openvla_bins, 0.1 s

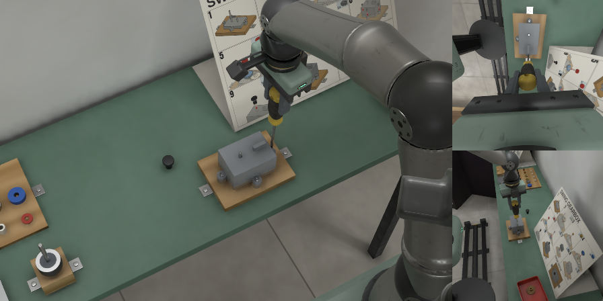R 91 -90 1341, 0 51 86, -58 -70 42, 31. Camera 1331, 1 -50 -86

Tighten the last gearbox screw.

128 128 128 128 105 88 49
